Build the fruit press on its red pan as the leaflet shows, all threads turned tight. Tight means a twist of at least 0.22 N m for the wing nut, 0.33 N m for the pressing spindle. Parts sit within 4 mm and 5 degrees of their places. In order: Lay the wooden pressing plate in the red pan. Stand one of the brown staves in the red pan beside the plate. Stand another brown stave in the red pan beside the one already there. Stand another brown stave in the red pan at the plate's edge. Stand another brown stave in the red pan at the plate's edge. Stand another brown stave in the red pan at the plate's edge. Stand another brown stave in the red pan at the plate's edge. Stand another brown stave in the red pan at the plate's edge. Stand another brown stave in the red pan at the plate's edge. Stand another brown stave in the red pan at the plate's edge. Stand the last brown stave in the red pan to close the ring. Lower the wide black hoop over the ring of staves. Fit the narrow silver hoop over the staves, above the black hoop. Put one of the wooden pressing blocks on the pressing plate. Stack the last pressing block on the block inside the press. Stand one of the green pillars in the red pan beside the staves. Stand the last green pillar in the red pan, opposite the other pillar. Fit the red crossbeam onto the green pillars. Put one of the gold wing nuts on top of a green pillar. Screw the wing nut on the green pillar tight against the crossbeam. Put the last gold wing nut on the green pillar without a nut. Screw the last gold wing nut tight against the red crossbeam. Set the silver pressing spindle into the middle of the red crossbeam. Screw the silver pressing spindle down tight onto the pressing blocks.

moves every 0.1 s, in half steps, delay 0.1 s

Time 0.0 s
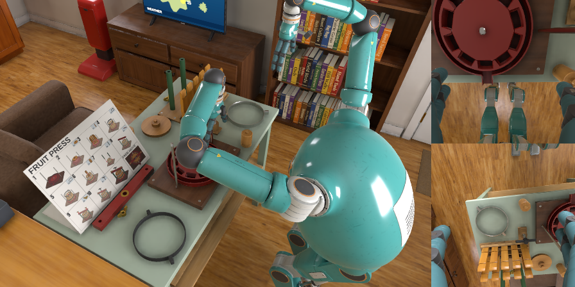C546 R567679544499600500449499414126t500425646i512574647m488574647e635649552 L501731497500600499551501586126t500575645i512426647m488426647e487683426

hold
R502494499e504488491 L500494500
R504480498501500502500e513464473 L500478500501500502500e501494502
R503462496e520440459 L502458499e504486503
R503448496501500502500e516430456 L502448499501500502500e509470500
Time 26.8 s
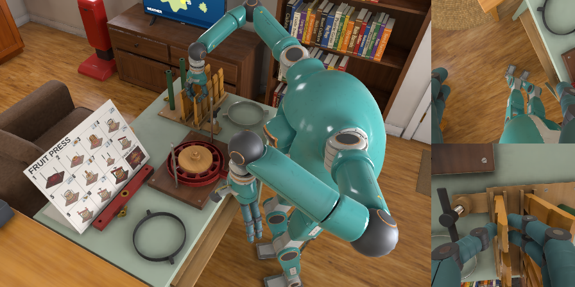C546 R481744563495600503411495545008t500486646i512512647m488511647e539665609 L519689379500600501451500587126t500575645i512426647m488426647e582655346

Rt500527484i500480490m500480490
Rt500526485i500479490m500479490
R500488500
R500466500
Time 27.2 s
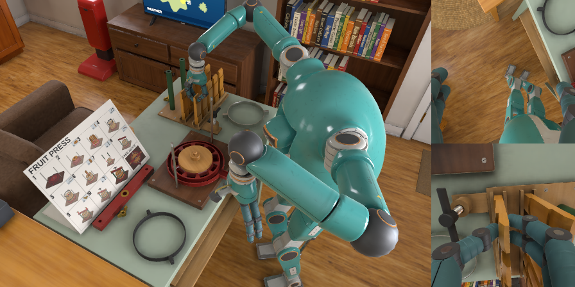C546 R481744563495600503411495545005t500489644i512511646m488511646e539665609 L519689379500600501451500587126t500575645i512426647m488426647e582655346

R501450485500506500500
R501444456498520499500
R498446426498530499500e460486474
R498458403499536497500
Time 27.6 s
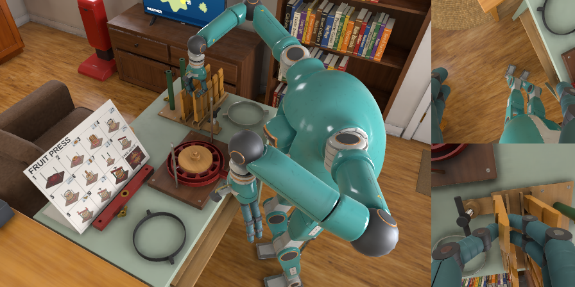C546 R481733557495600502416495554005t500489644i512511646m488511646e538663608 L519689379500600500451500587126t500575645i512426647m488426647e582655346

R497466392501540498500
R499470388501542498500
R499470388498542499500
R498470390498542499500
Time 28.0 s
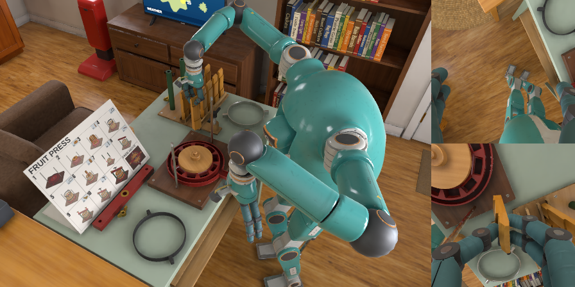C546 R481725533497600504435495576005t500489644i512511646m488511646e523661597 L519689379500600500451500587126t500575645i512426647m488426647e581655346

R496468389500542500500e436484417
R497470387500542500500e442480409
R499470388498542499500e448480406
R499470388498542499500
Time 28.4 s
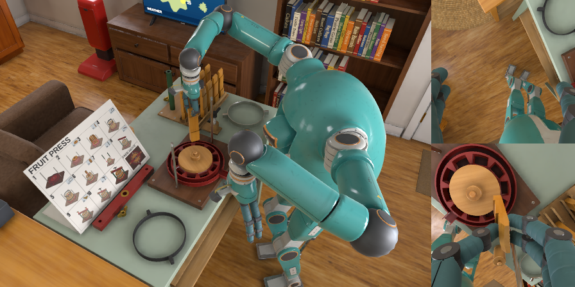C546 R480718509498600504462495593005t500489644i512511646m488511646e509659580 L519689379500600500451500587126t500575645i512426647m488426647e582655346

R498472390501540498500
R497470387500540500500
R499496397500542500500
R500534418500540500500
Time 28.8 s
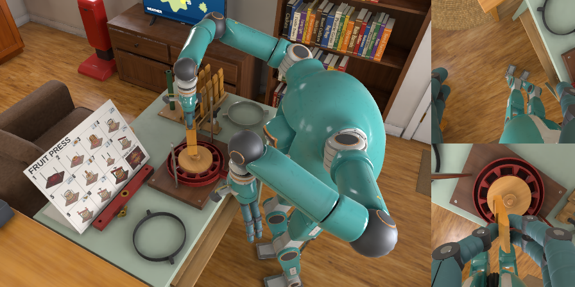C546 R480713487500600505488495599005t500489644i512511646m488511646e501655557 L519689379500600500451500587126t500575645i512426647m488426647e581655346

R499556448500534500500
R497560479500526500500
R499544497499514502500
R502518501499504502500
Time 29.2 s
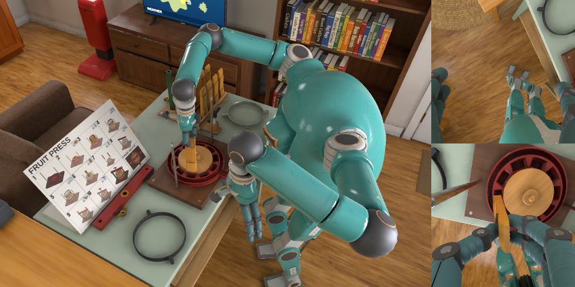C546 R480723475502600505514494599005t500489644i512511646m488511646e497660545 L519689379500600500451500587126t500575645i512426647m488426647e581655346

hold
R500500500500500500500
hold
R497504501
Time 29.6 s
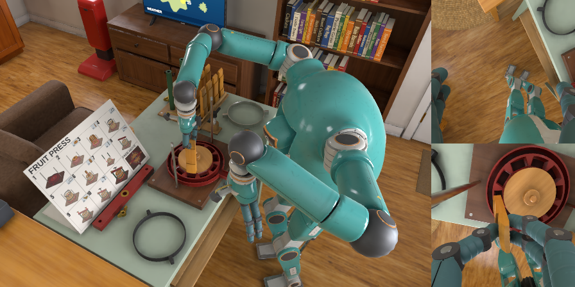C546 R480725475501600505516495599005t500489644i512511646m488511646e497661545 L519689379500600501451500587126t500575645i512426647m488426647e581655346

R494508504504496500500
R494514504t500525486m500478489
R496520500503498499500
R498524499e501504494
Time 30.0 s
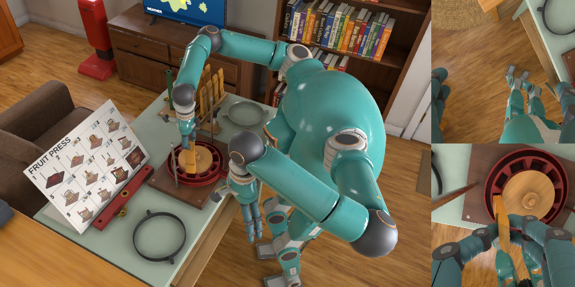C546 R479728476501600507515493599005t500489644i512511646m488511646e497661544 L519689379500600501451500587126t500575645i512426647m488426647e581655346

R500526500e500504496
R502524501e498510499
R502530501
R498524499
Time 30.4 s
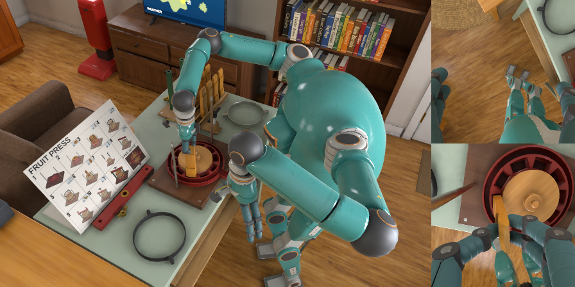C546 R479733476501600508514492599005t500489644i512511646m488511646e496663544 L519689379500600501451500587126t500575645i512426647m488426647e582655346

R500526500
R500520500
hold
hold
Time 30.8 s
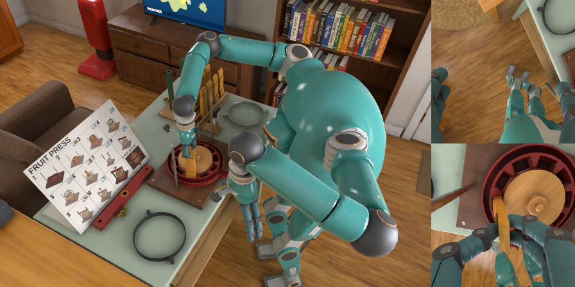C546 R479738475501600508514492599005t500489644i512511646m488511646e496666543 L519689379500600501451500587126t500575645i512426647m488426647e582655346

hold
R500502500t500513494i500489495m500489495
R500504500t500499500i500499500m500499500
Rt500499500i500501500m500501500
Rt500498500i500503500m500503500
Rt500497500i500504500m500504500
Rt500494500i500507500m500507500
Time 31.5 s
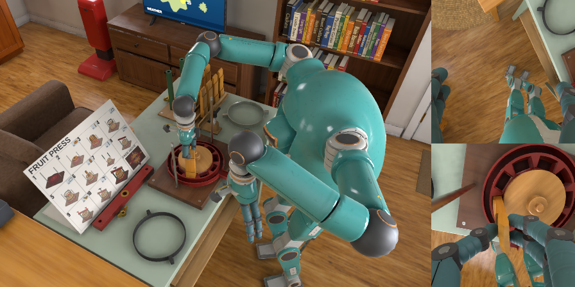C546 R479738475501600508514492599010t500486645i512513647m488513647e496667543 L519689379500600501451500587126t500575645i512426647m488426647e582655346

Rt500494500
hold
R500490500t500494500i500505500m500505500
R500468500t500494501i500505500m500505500
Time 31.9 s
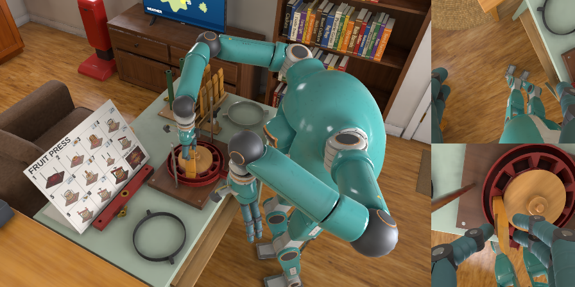C546 R479739475501600508514492599022t500480645i512520647m488520647e496667543 L519689379500600501451500587126t500575645i512426647m488426647e582655346

R500446504
R501428512
R504430533t500499500
R507458577i500501500
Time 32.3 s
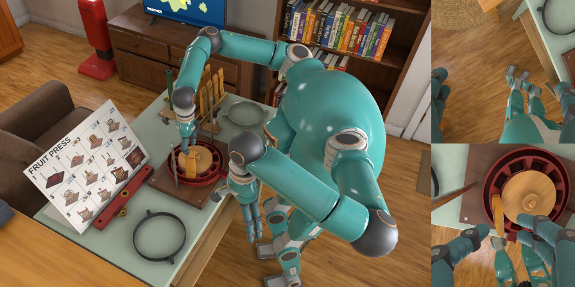C546 R479728477501600507514492599032t500474646i512524647m488524647e497661545 L519689379500600501451500587126t500575645i512426647m488426647e582655346

R510488612502500501500
R511506623e534494612
R510510621500494500500e542496610
R510510621498484499500e550502607
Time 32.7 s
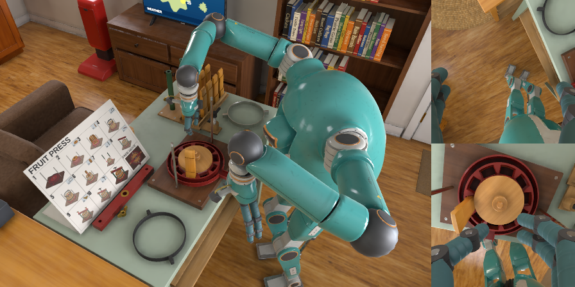C546 R481723498500600508514492599033t500474646i512525647m488525647e502658565 L519689379500600501451500587126t500575645i512426647m488426647e582655346

R512512622499468497500e560506605
R512510622498448499500
R512510622498436499500
R511512619501432498500
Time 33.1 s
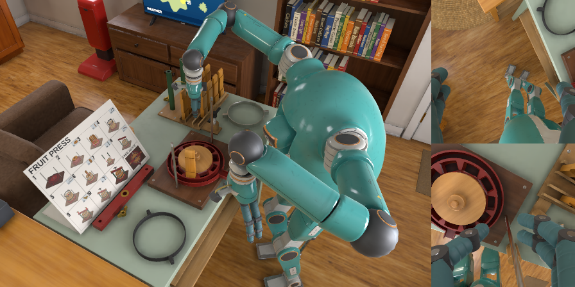C546 R483725524499600506490494599033t500474646i512525647m488525647e516659589 L519689379500600501451499587126t500575645i512426647m488426647e582655346

R509510618500430500500
R510510621500430500500
R512512622500430500500
R511514619500430500500
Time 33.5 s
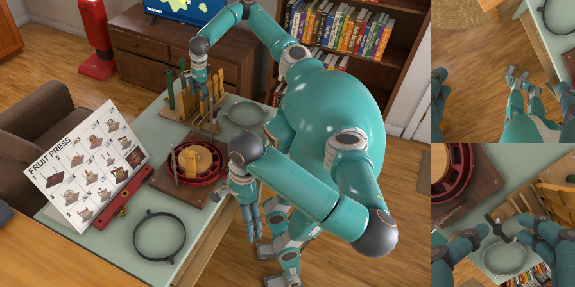C546 R485728551497600505443495582033t500474646i512525647m488525647e535660605 L519689379500600501451500587126t500575645i512426647m488426647e582655346

R510516607500438500500
R508520580500458500500
R504520551502478501500
R500512522502490501500
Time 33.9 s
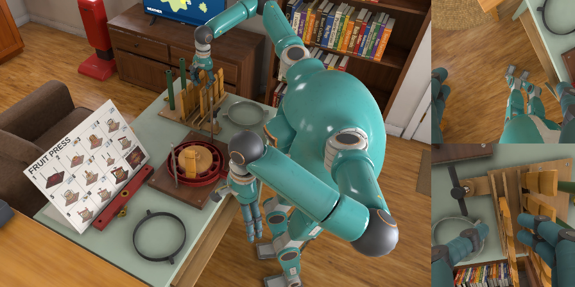C546 R487731573496600502414495550033t500474646i512525647m488525647e552659613 L519689379500600501451500587126t500575645i512426647m488426647e582655346

hold
hold
R499514497500498500500t500503500i500497500m500497500
R499528497500496500500t500505500i500495500m500495500
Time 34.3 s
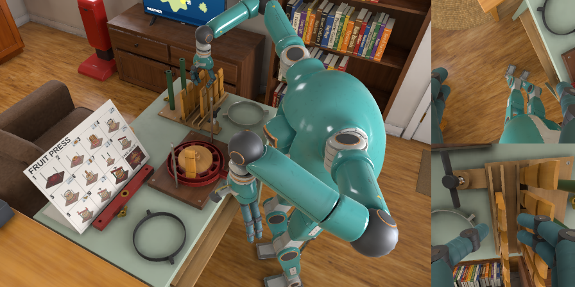C546 R487733576495600503412495546033t500474646i512525647m488525647e553659613 L519689379500600501451500587126t500575645i512426647m488426647e582655346

R501534498500496500500t500505500i500495500m500495500
R501536498t500505500i500495500m500495500
R500534500t500505500i500495500m500495500
R500530500t500505500i500495500m500495500
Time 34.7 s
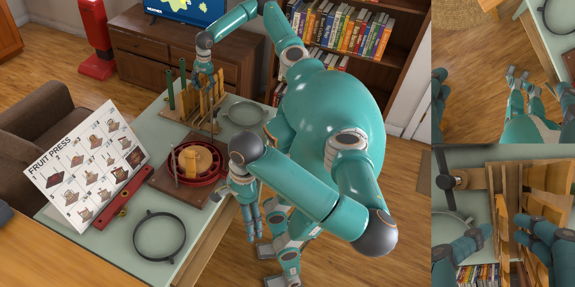C546 R487740576495600503410495544023t500480646i512520647m488519647e551660613 L519689379500600500451500587126t500575645i512426647m488426647e582655346

R500518500t500505500i500495500m500495500
Rt500505500i500495500m500495500
Rt500505500i500495500m500495500
R500500500t500505500i500495500m500495500
